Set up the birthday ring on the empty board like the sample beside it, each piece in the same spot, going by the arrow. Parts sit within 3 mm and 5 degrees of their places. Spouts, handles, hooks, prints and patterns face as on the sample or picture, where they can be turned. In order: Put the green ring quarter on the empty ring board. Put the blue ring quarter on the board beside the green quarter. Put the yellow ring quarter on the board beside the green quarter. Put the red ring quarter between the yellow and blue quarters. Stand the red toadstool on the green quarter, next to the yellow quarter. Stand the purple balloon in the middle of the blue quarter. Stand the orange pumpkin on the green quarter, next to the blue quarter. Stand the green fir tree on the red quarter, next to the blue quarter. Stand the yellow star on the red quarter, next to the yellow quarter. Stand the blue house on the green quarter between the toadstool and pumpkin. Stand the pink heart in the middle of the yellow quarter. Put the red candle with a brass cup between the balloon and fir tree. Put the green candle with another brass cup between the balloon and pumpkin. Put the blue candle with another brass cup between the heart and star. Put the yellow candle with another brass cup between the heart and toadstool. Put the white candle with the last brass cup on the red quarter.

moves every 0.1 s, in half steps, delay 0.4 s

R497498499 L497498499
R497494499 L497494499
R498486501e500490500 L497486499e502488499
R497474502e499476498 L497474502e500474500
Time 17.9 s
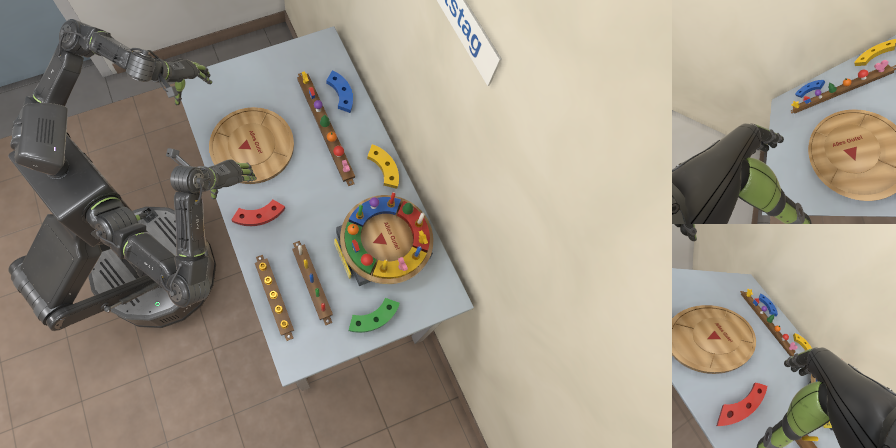C569 R427856418500600500574500568096t515488623i521606624m504606625r487607622l472604602e405852339 L395852492500600499426500433096t515512623i521394624m504394625r487393622l472396602e316825519

R497462502e499464498 L497462502e500464500
R496454500e500460500 L497454502e501460497
R497448499e501456502 L497448499e501456494
R497448499e501456502 L497450499e502456496
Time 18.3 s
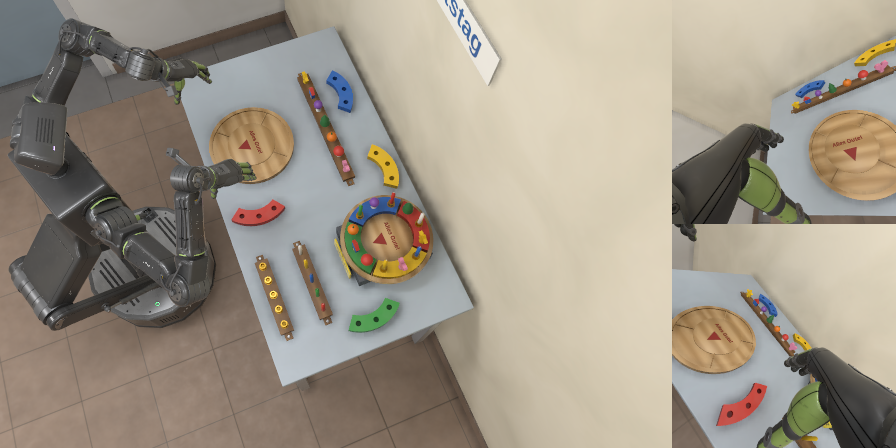C569 R427854418500600500574500568096t515488623i521606624m504606625r487607622l472604602e405851340 L395850492500600500425500433096t515512623i521394624m504394625r487393622l472396602e316824519

R497454499e500460500 L497456499e502458499
R498458501e499460498 L497458499e502458499
R497458502e499460498 L496458500e502458499
R496456500e500460500 L496456500e502458499
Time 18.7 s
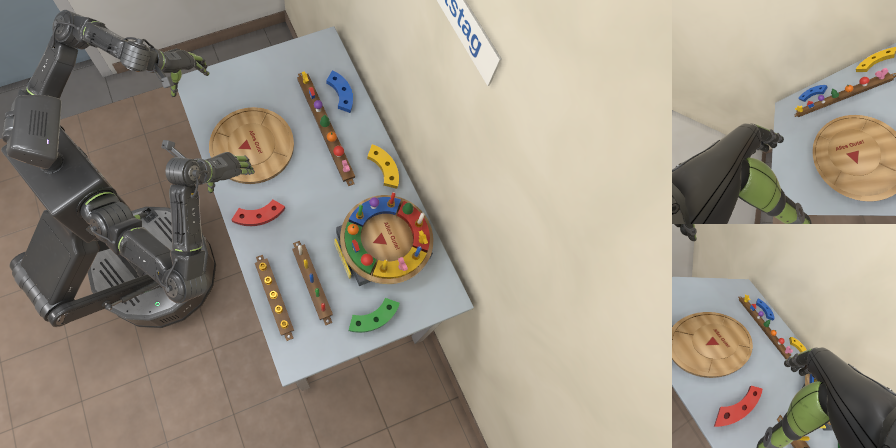C569 R427844418500600500574500568096t515488623i521606624m504606625r487607622l472604602e405842340 L395840492500600499425500433096t515512623i521394624m504394625r487393622l472396602e316815519

R496456500e500460500 L497456502e502458499
R497456499e499460498 L498456501e502458499
R497456499e499460498 L497456499e502458499
R497454499e500458500 L497454499e501456497
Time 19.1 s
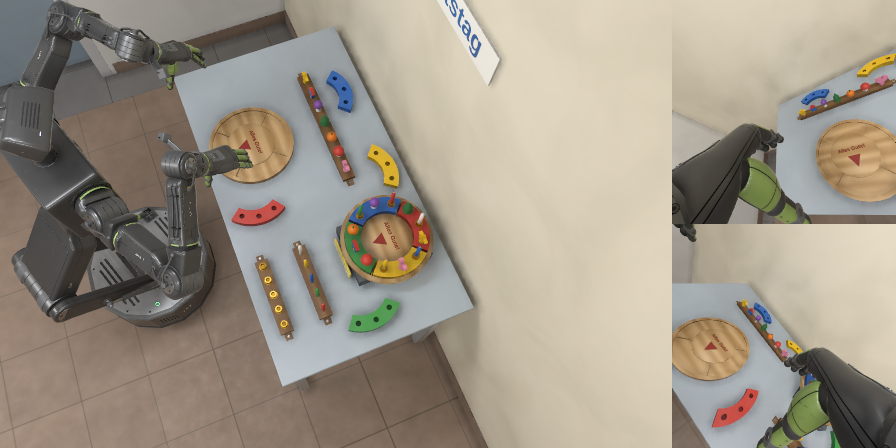C569 R427834418500600500574500568096t515488623i521606624m504606625r487607622l472604602e405833340 L395831492500600500425500433096t515512623i521394624m504394625r487393622l472396602e316806519

R496456500e500460500 L496458500e502458499
R496456500e499460498 L496458500e502458499
R496458500e499462498 L496458500e502460499
R496458500e499462498 L496458500e502460499
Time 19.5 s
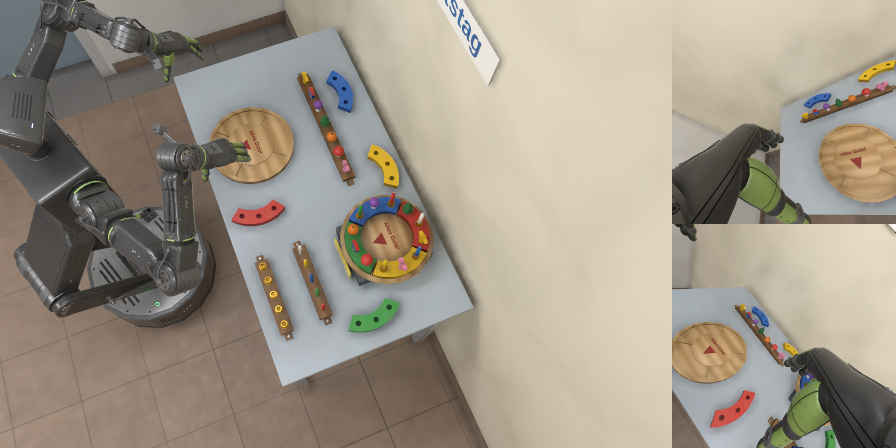C569 R427825418500600500574500568096t515488623i521606624m504606625r487607622l472604602e405824340 L395821492500600499425500433096t515512623i521394624m504394625r487393622l472396602e316797519

R497462499e499464498 L497460499e503462501
R497468499e500468496 L497468499e502462503
R496480500e500480496 L497482499e501476502
hold
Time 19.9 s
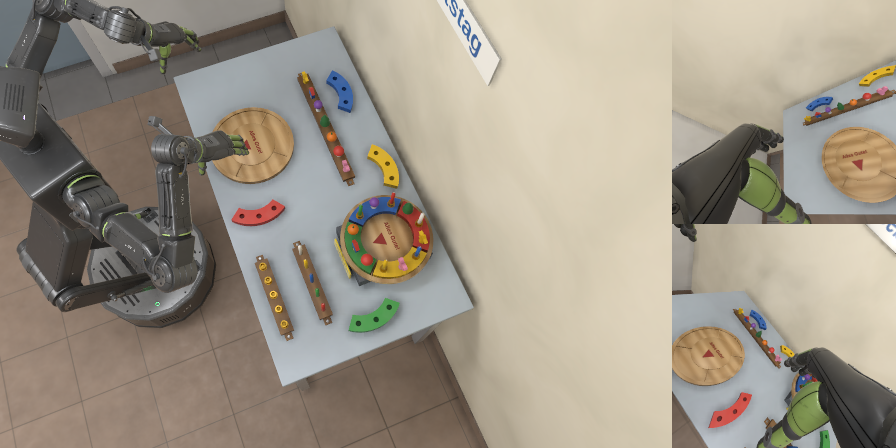C569 R427816418500600500574500568096t515488623i521606624m504606625r487607622l472604602e405814340 L395812493500600499425500433096t515512623i521394624m504394625r487393622l472396602e316788519

hold
hold
hold
L496496500
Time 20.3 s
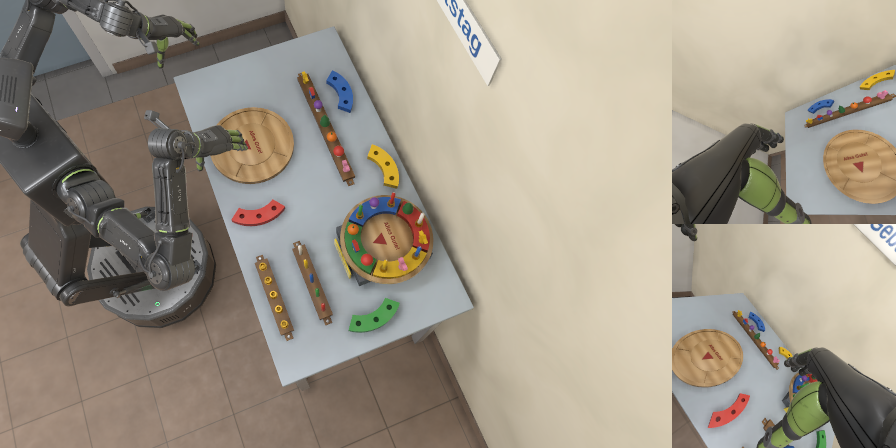C569 R427811418500600500574500568096t515488623i521606624m504606625r487607622l472604602e405807339 L396807493500600499426500433096t515512623i521394624m504394625r487393622l472396602e316780519

B501500499
B506498496
B514495490
B523491484
B532488478
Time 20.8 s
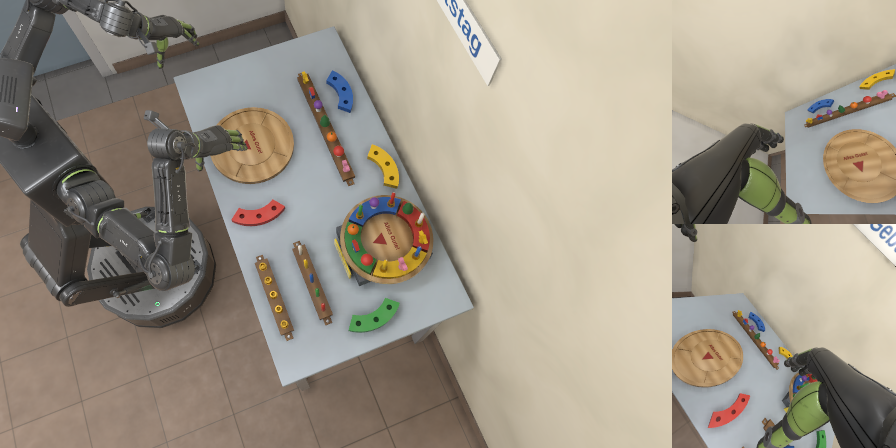C569 R427811418500600500574500568096t515488623i521606624m504606625r487607622l472604602e405808339 L395807492500600499425500433096t515512623i521394624m504394625r487393622l472396602e316780519

B539486472
B545484468
B549481465
B552480463
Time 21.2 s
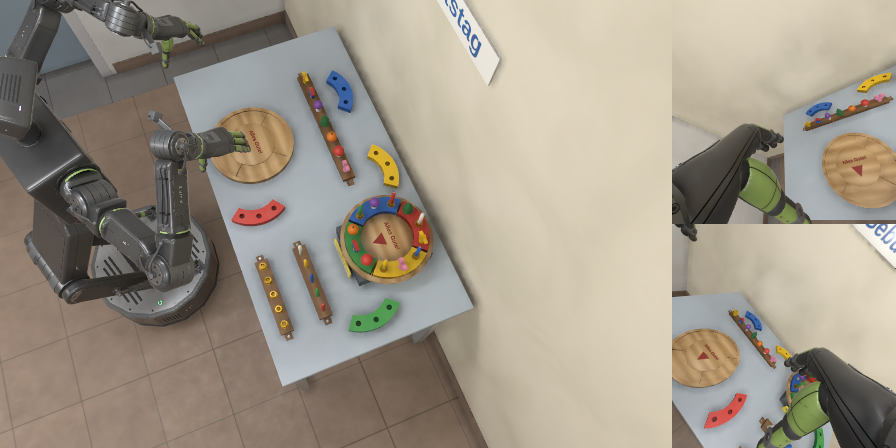C569 R431810416500600500575500566096t515488623i521606624m504606625r487607622l472604602e408808339 L401806492501600500424500435096t515512623i521394624m504394625r487393622l472396602e324780521

B554479461
B555479461
B553480462
B551481464
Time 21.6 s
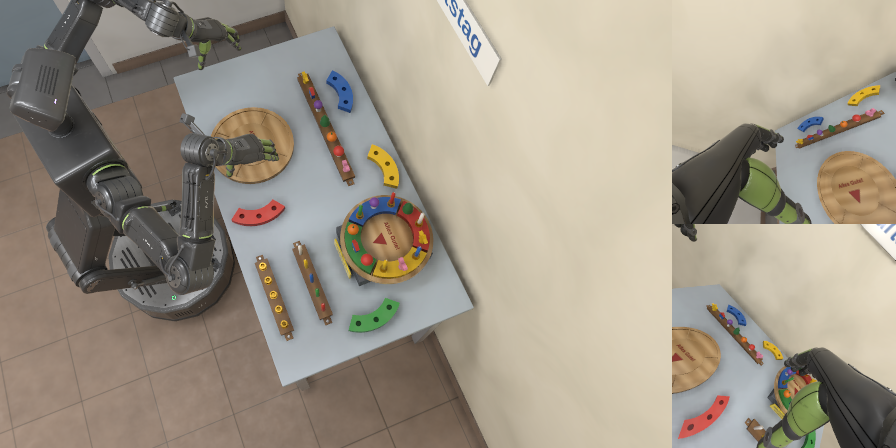C569 R450811411500600500581500558096t515488623i521606624m504606625r487607622l472604602e419808336 L428807490500600499418500443096t515512623i521394624m504394625r487393622l472396602e352780525

B547482467
B540485471
B534488475
B527490480
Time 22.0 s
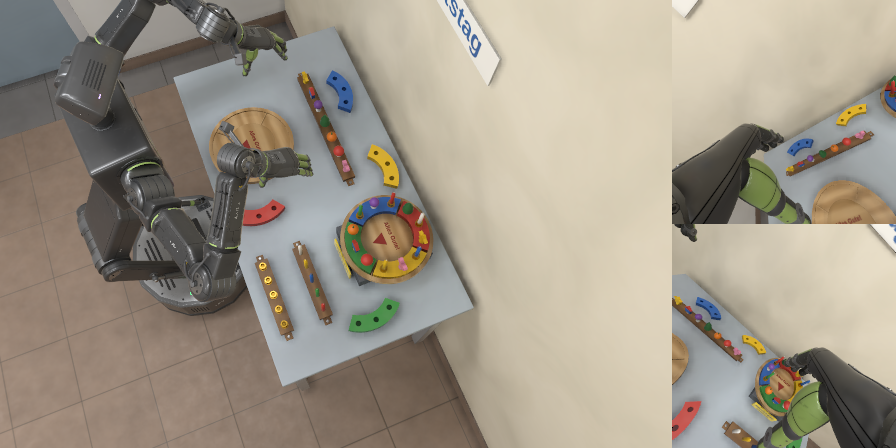C569 R472811402500600500588500548096t515488623i521606624m504606625r487607622l472604602e432808331 L459807483500600499412500453096t515512623i521394624m504394625r487393622l472396602e387780527

B519493487
B510497493
hold
R492496503
